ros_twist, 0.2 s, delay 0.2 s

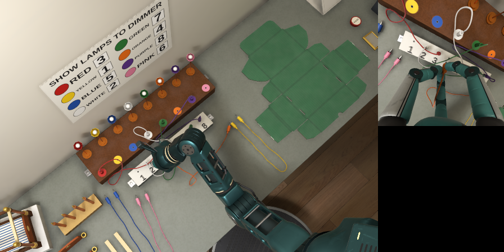R 564 -147 900, 27 -14 -95, -46 -89 -1, 4, tips 0 -5 151, 16 9 152, -6 4 152. Base. Camera 352 89 2211, 13 -27 -96, -91 -41 0

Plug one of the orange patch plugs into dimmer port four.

twist: {linear: {x: 0.020, y: -0.065, z: -0.055}, angular: {x: 0.73, y: 0.59, z: -0.71}}
gripper: {position: 0.025}
thumb: {thumb_x: 0.000, thumb_y: 0.005, thumb_z: -0.005}
index: {index_x: -0.011, index_y: -0.005, index_z: -0.013}
middle: {middle_x: 0.008, middle_y: -0.005, middle_z: -0.013}
cmd_vel: {linear: {x: 0.000, y: 0.000}, angular: {z: 0.00}}
